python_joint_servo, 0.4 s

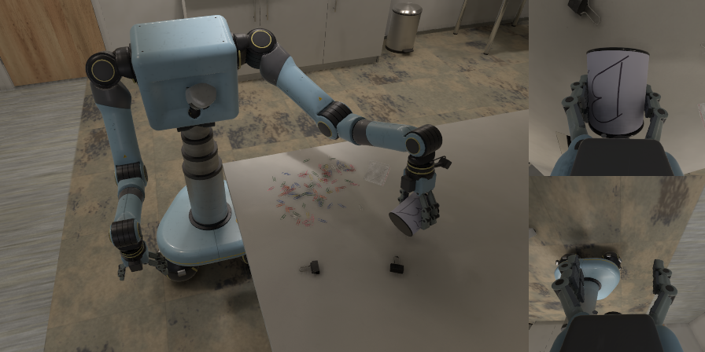R joints 30 0 88 0 -115 0, 493 -241 584, -13 0 -99, 0 -100 0, 104. L joints 67 29 55 17 -103 -95, 657 524 800, 19 5 -98, -95 -22 -20, 79. Torso joints 253. Camera 1261 -36 1614, -72 17 -67, 25 97 -2
right.servo_j([0.522, -0.003, 1.531, -0.007, -2.015, -0.001])
right.gripper.move(0.104)
left.servo_j([1.168, 0.514, 0.958, 0.304, -1.804, -1.655])
left.gripper.move(0.079)
torso.move(0.253)

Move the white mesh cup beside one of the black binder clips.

right.servo_j([0.521, -0.002, 1.531, -0.006, -2.015, -0.001])
left.servo_j([1.122, 0.423, 1.065, -0.061, -1.868, -1.709])
left.gripper.move(0.068)
